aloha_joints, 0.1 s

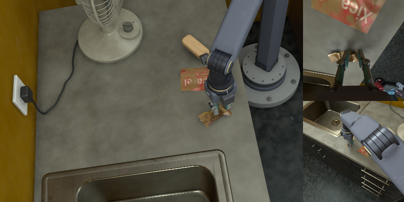R joints -33 61 -25 59 25 63 125, 639 205 16, 1 0 -100, -90 44 -1, 25. Camera 1110 552 1171, -28 -39 -88, -63 76 -14
[-0.573, 1.072, -0.437, 1.035, 0.428, 1.108, 2.179, 0.26]

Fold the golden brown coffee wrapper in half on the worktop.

[-0.573, 1.077, -0.438, 1.036, 0.425, 1.109, 2.179, 0.16]
